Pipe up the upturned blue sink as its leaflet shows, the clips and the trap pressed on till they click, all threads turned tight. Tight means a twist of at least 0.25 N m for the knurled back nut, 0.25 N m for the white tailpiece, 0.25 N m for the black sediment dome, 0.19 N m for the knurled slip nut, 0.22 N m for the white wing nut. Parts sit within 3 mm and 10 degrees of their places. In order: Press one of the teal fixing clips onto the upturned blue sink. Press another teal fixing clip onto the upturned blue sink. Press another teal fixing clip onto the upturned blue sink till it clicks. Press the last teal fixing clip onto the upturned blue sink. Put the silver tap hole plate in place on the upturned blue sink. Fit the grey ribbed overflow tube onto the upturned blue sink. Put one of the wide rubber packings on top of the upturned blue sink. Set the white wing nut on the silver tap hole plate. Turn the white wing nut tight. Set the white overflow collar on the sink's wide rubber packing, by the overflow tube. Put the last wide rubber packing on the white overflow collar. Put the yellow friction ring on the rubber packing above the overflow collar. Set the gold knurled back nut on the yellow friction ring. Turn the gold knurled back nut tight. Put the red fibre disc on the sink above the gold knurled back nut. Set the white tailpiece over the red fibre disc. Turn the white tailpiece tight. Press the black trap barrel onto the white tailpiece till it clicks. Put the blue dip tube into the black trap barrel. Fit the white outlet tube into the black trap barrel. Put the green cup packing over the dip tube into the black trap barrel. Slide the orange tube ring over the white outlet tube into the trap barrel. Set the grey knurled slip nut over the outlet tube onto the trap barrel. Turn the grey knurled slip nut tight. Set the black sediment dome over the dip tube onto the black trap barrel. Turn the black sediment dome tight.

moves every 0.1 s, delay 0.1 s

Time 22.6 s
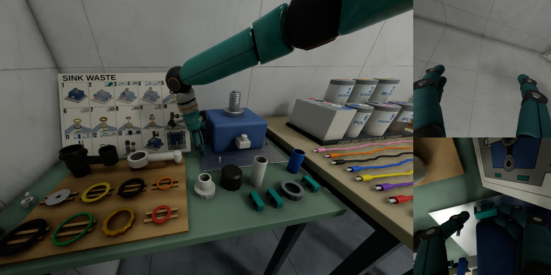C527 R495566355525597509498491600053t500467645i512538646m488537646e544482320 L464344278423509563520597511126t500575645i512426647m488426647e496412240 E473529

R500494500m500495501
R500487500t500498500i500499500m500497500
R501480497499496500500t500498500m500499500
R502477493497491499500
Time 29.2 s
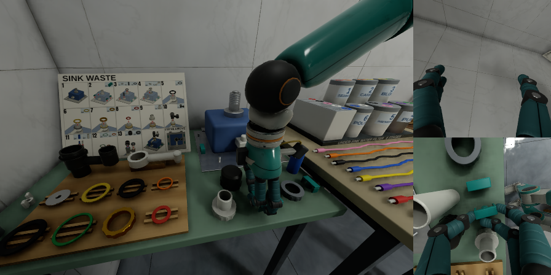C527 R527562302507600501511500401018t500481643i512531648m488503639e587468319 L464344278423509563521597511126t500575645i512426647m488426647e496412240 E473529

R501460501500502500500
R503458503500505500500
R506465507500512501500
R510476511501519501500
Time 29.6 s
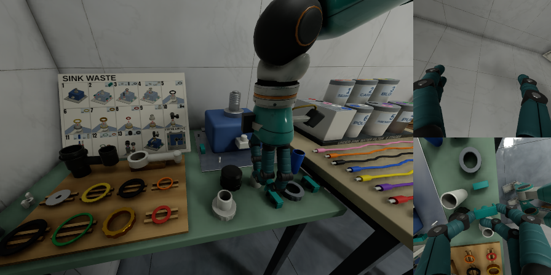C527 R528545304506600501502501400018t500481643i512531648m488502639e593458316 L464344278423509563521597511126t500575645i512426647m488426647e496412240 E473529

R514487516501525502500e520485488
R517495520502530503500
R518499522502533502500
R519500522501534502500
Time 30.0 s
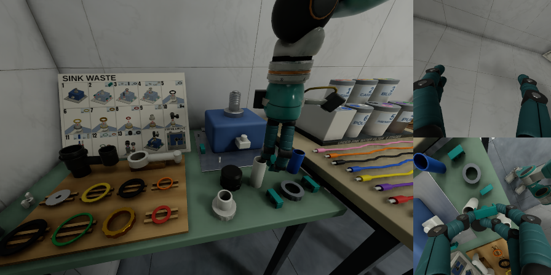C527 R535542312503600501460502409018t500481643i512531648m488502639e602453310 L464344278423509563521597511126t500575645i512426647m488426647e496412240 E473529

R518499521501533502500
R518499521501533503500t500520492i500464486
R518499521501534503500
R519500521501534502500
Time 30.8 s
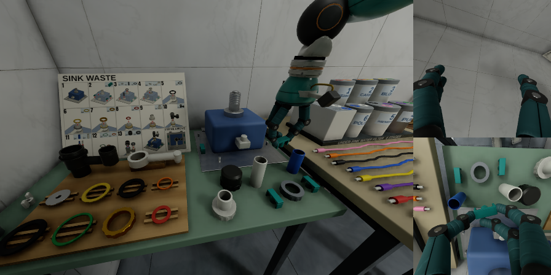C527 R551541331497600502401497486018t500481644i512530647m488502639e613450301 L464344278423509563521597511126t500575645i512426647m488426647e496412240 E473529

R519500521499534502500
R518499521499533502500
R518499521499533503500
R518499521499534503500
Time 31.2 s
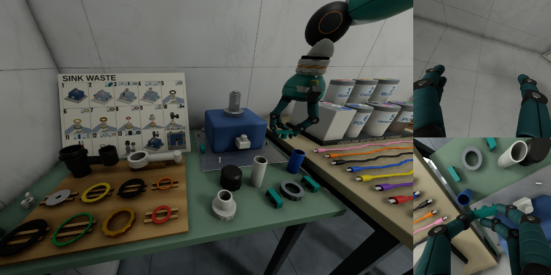C527 R559541340494600502407494537018t500481644i512530647m488502639e616449298 L464344278423509563521597511126t500575645i512426647m488426647e496412240 E473529

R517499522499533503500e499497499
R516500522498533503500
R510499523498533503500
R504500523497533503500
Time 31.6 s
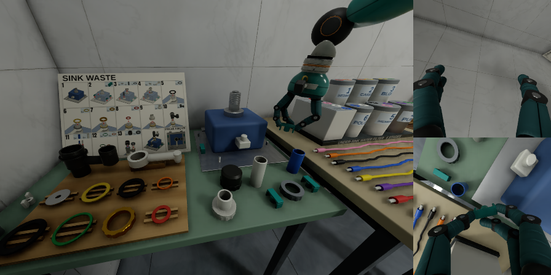C527 R565541350491600503438492578018t500481644i512530647m488502639e615449299 L464344278423509563521597511126t500575645i512426647m488426647e496412240 E473529

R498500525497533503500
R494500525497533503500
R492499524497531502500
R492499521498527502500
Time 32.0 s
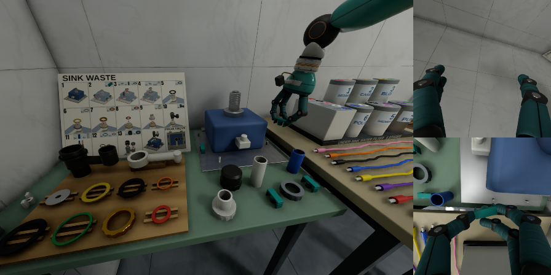C527 R563540361488599503482495598018t500481644i512530647m488502639e610452304 L464344278423509563521597511126t500575645i512426647m488426647e496412240 E473529

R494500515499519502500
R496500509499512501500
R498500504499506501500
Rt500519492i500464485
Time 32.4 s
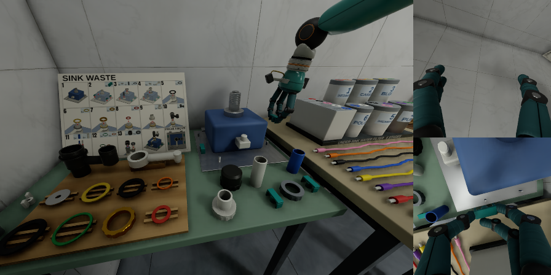C527 R561540366486599503503497600018t500481644i512530647m488502639e608453306 L464344278423509563521597511126t500575645i512426647m488426647e496412240 E473529

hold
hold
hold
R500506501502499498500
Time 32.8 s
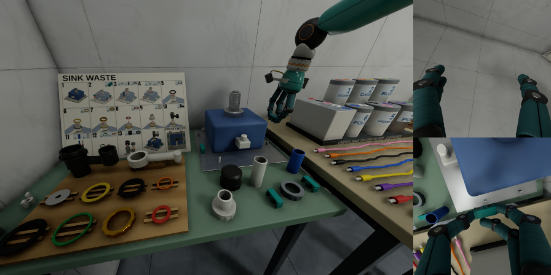C527 R561540366486599503503497600019t500480644i512530647m488502639e608453306 L464344278423509563521597511126t500575645i512426647m488426647e496412240 E473529

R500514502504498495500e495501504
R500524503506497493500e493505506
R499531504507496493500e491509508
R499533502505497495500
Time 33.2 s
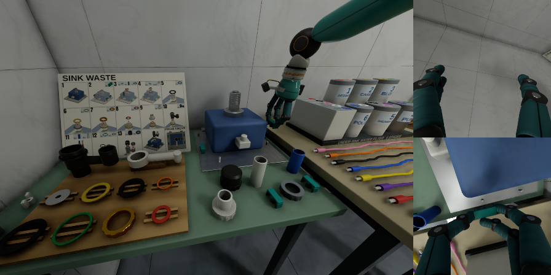C527 R561550367494599511498489599019t500480644i512530647m488502639e605456309 L464344278423509563521597511126t500575645i512426647m488426647e496412240 E473529

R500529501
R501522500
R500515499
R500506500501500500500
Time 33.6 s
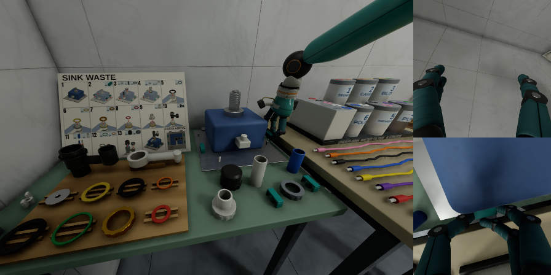C527 R561560367496599512497487599019t500480644i512530647m488502639e602460311 L464344278423509563520597511126t500575645i512426647m488426647e496412240 E473529

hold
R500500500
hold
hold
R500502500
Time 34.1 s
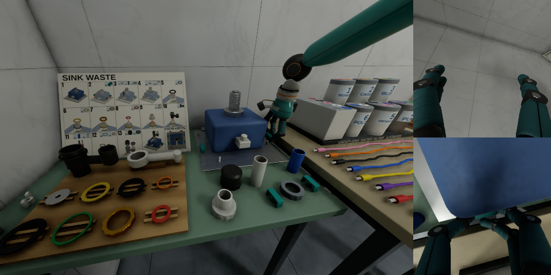C527 R561560367496599513497487599019t500480644i512530647m488502639e602460311 L464344278423509563521597511126t500575645i512426647m488426647e496412240 E473529

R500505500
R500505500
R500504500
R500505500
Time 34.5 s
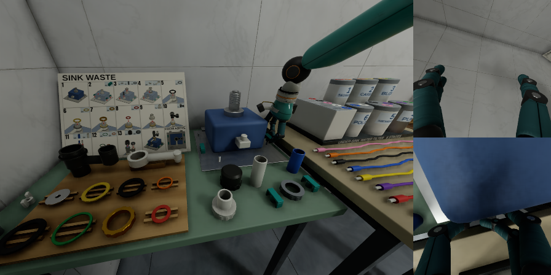C527 R561562367496599513497487599019t500480644i512530647m488502639e602461311 L464344278423509563521597511126t500575645i512426647m488426647e496412240 E473529

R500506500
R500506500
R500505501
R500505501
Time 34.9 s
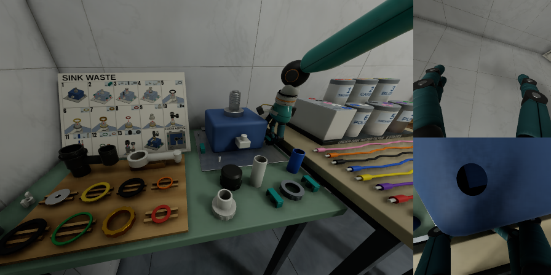C527 R561565367496599513497487599019t500480644i512529647m488502639e601463312 L464344278423509563521597511126t500575645i512426647m488426647e496412240 E473529

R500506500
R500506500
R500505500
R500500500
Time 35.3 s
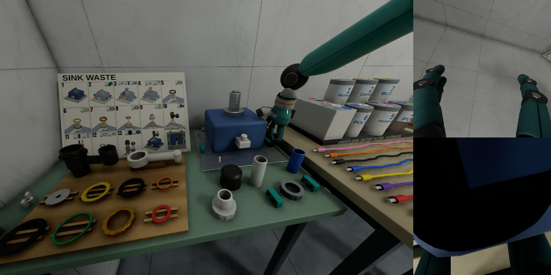C527 R561566367496599513497487599019t500480644i512529647m488502639e601464312 L464344278423509563521597511126t500575645i512426647m488426647e496412240 E473529

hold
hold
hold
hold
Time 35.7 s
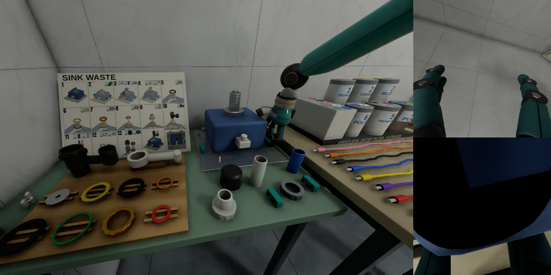C527 R561566367496599513497487599019t500480644i512529647m488502639e601464312 L464344278423509563521597511126t500575645i512426647m488426647e496412240 E473529

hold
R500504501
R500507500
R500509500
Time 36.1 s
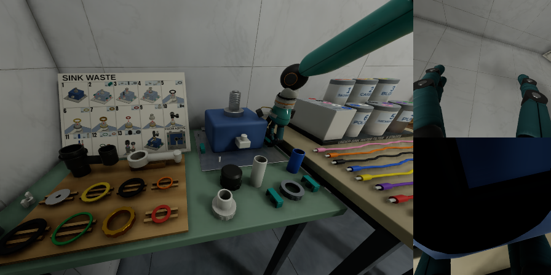C527 R561566367496599513497486599019t500480644i512529647m488502639e601464312 L464344278423509563521597511126t500575645i512426647m488426647e496412240 E473529

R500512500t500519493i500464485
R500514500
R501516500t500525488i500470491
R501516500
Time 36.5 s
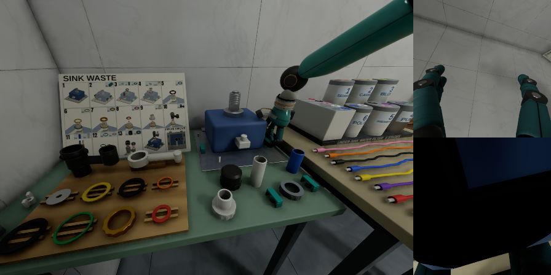C527 R561568368495599514497486599018t500482643i512530646m488502639e601465313 L464344278423509563521597511126t500575645i512426647m488426647e496412241 E473529

hold
Rt500522490
hold
R500512502
R500504502
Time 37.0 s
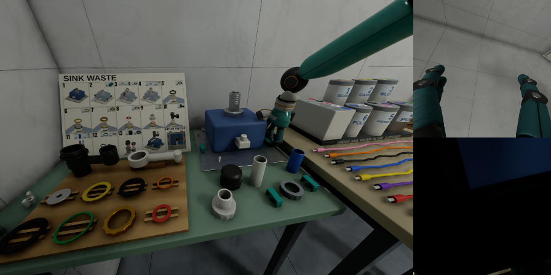C527 R561568367495599514497486599017t500483642i512532646m488503639e601465313 L464344278423509563521597511126t500575645i512426647m488426647e496412241 E473529

R500497502t500516493i500475494
R500497502t500506498i500491499
Rt500500499i500501500m500501500
R500498502t500499499i500502500m500502500
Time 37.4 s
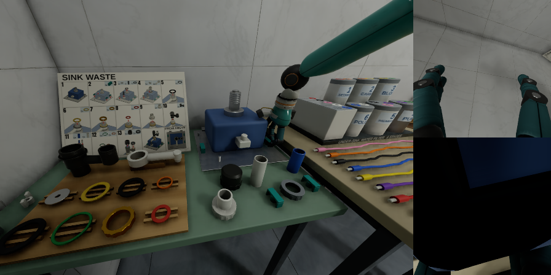C527 R561567367496599513497487599019t500481643i512532647m488503640e601464312 L464343279423509563520597511126t500575645i512426647m488426647e496411240 E473529

Rt500498499i500503499m500504500
Rt500498500i500504500m500505501
Rt500490502i500506500m500521505
Rt500487503i500503500m500523506
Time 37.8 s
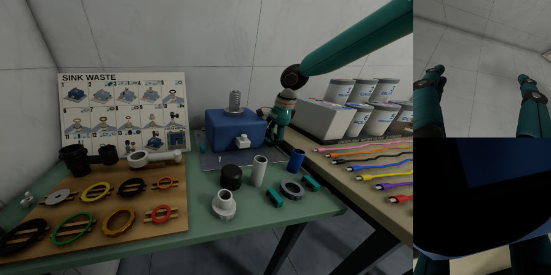C527 R561566367496599513497487599028t500477643i512536647m488507640e601464312 L464343278423509563520597511126t500575645i512426647m488426647e496412240 E473529

Rt500489502i500499500m500520505
Rt500495501i500496500m500512502
R500500499i500496500
R500494500m500504500
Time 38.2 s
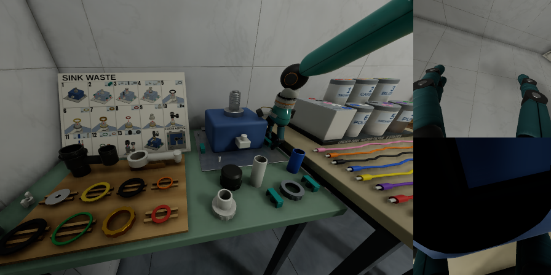C527 R561566367496599513497487599051t500466645i512536647m488530646e601464312 L464344278423509563520597511126t500575645i512426647m488426647e496412240 E473529

R500486500
R500475500
R500464500
R500455499
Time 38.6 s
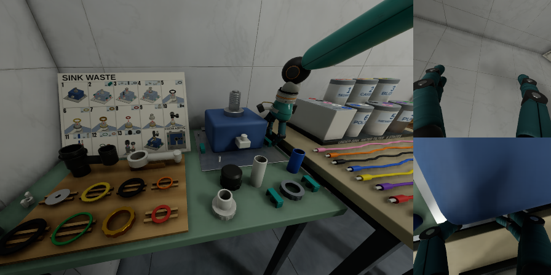C527 R561558367496599513497486599051t500465645i512534647m488533646e604459310 L464344278423509563520597511126t500575645i512426647m488426647e496412240 E473529

R499452498499499499500t500504500i500495500m500497501
R497456493499494499500t500512500i500487500m500489501e508480491
R495464486499489498500t500506500i500495500m500496500e508480490
R492475477499482496500t500508498i500493498m500493498e509486490
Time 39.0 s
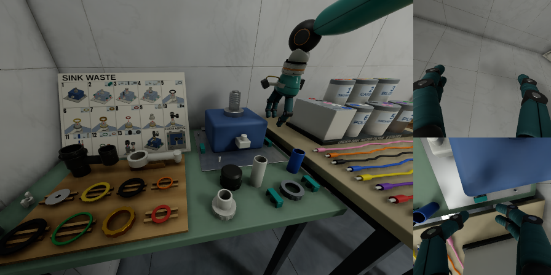C527 R560538365496599513491487599038t500472646i512527647m488527647e608450305 L464344278423509563520597511126t500575645i512426647m488426647e496412240 E473529

R489485469499475495500t500503500i500496500m500496500
R487491463498471494500t500507498i500494498m500494499
R486493461498469494500t500517494i500486496m500487496
R486497460497468494500t500501500i500498500m500498500
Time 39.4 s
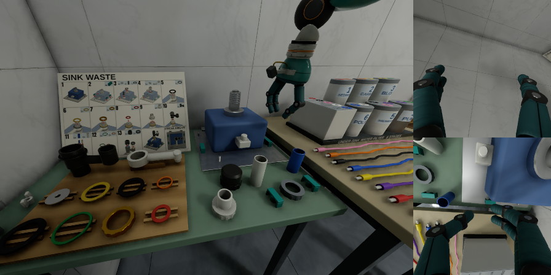C527 R555531351500599511453490588025t500479644i512521646m488522646e612446301 L464343278423509563520597511126t500575645i512426647m488426647e496411240 E473529

R485499460497468495500t500507498i500493499m500493499
R485504461497468495500t500491504i500506503m500505503
R486509462496468495500t500493503i500505502m500504502
R487514463496467495500
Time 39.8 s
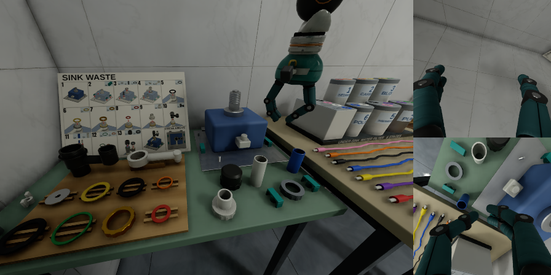C527 R549532333503600508417498556019t500482644i512518646m488518646e612447302 L464343278423509563520597511126t500575645i512426647m488426647e496412240 E473529

R487518463496467495500e490504511
R487520463495468496500
R487519465495469496500m500501500
R488523467496471496500
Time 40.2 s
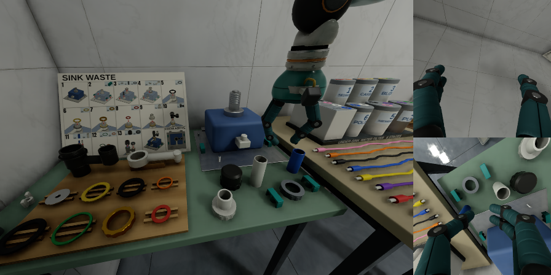C527 R544539317507600505401506510026t500477646i512521647m488521647e606450307 L464344278423509563521597511126t500575645i512426647m488426647e496412240 E473529

R490526472496476497500
R493528480497483499500
R496528488498489499500
R498523494
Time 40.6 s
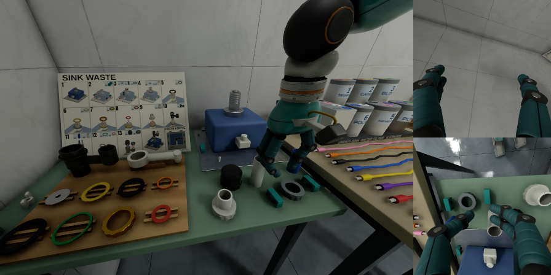C527 R540551306510600503403510477027t500477646i512521647m488522647e600458313 L464344278423509563521597511126t500575645i512426647m488426647e496412240 E473529

R499516499
R500508500
hold
hold
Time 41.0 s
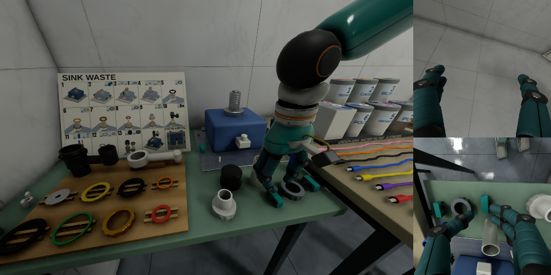C527 R540557305510599503404510475027t500477646i512521647m488522647e598461313 L464344278423509563520597511126t500575645i512426647m488426647e496412240 E473529

hold
hold
R500504499500499500500
R500508498
R499514498
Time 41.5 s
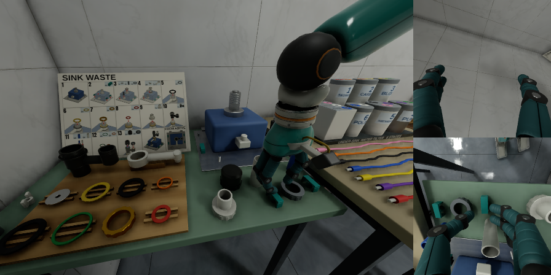C527 R540558305510599503404510474027t500477646i512521647m488522647e598462314 L464344278423509563521597511126t500575645i512426647m488426647e496412240 E473529

R499519499500499501500e492508504
R500520499e494510503
R500517500
R500511499
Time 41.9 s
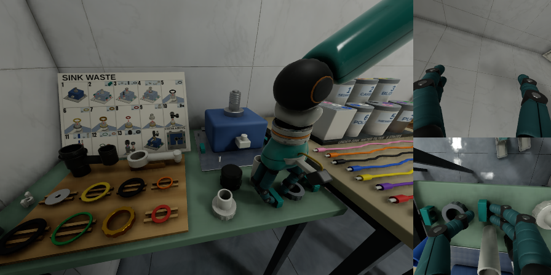C527 R540566304509600502404510473027t500477646i512521647m488522647e596466315 L464344278423509563521597511126t500575645i512426647m488426647e496412240 E473529

R500505500
hold
hold
R500500500t500505500i500495500m500495500
hold
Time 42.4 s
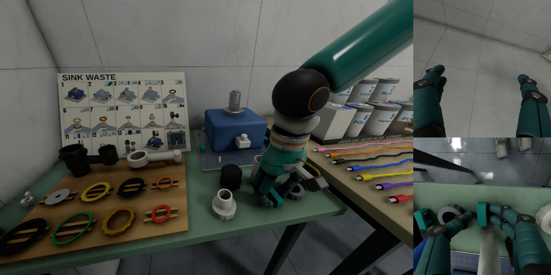C527 R540568304509600503404509473027t500478646i512521647m488521647e595467315 L464343278423509563521597511126t500575645i512426647m488426647e496412240 E473529

Rt500506500i500494500m500494500
Rt500505500i500494500m500494500
Rt500505500i500494500m500494500
Rt500505500i500494500m500494500
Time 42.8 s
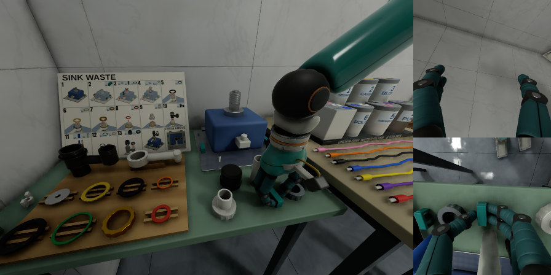C527 R540568304509600503404509473013t500484646i512514647m488515647e595467315 L464343278423509563521597511126t500575645i512426647m488426647e496412240 E473529

Rt500503499i500498499m500498499
Rt500507496i500495497m500495497
Rt500511495i500492496m500493496
Rt500511495m500492496
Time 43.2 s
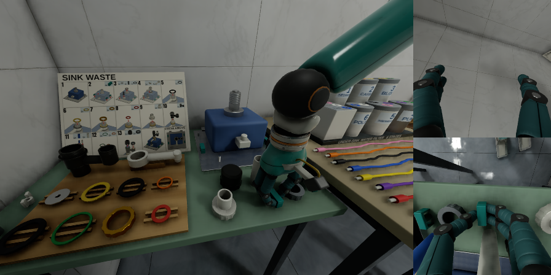C527 R540568304509600503404509473010t500486645i512513647m488513647e595467315 L464343278423509563521597511126t500575645i512426647m488426647e496412240 E473529

Rm500492497
hold
Ri500491497
hold
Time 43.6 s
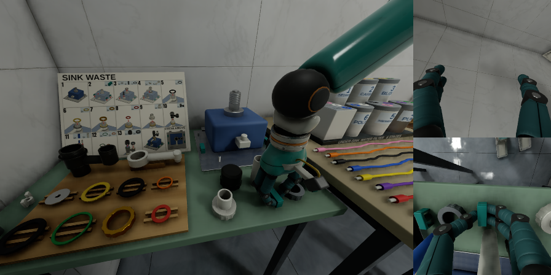C527 R540568304509600503404509473009t500486645i512513647m488513646e595467315 L464343278423509563520597511126t500575645i512426647m488426647e496412240 E473529

hold
R500498500
R499495500
R497490500500501500500
R493484500500502500500
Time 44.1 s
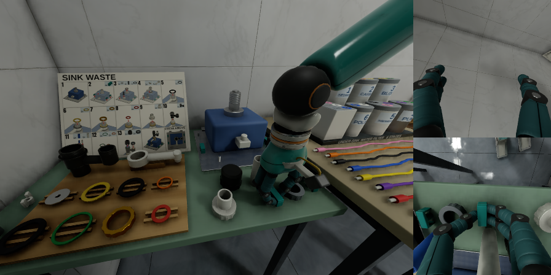C527 R539565304509600502404509474009t500486645i512513647m488513646e595466315 L464343278423509563520597511126t500575645i512426647m488426647e496412240 E473529

R487476501499503500500
R481471501499505500500
R478471501499506500500
R479474501499505500500
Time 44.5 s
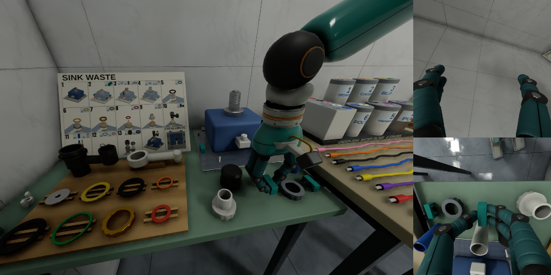C527 R532554305509600501402509480009t500486645i512513647m488513646e592461317 L464343278423509563520597511126t500575645i512426647m488426647e495412240 E473529

R484481501499504500500
R490488501
R495495500500501501500
R498499500
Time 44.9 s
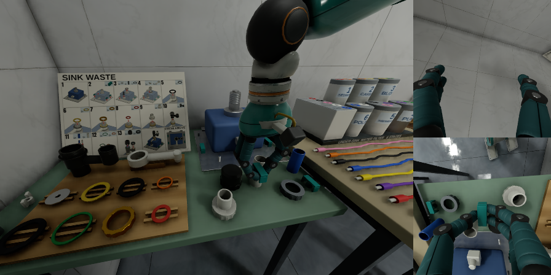C527 R527548305509600500402509484009t500486645i512513647m488513646e589459318 L464343278423509563521597511126t500575645i512426647m488426647e496412240 E473529

R500500500
hold
B501500501
B509503505
B523507513
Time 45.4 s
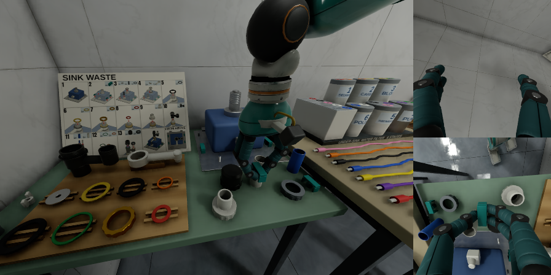C527 R526548305508600500402508483009t500486645i512513647m488513646e588459319 L464343278423509563520597511126t500575645i512426647m488426647e494412241 E473529

B537511521
R496502504499500499500 B545514525
B545514525
B536511520
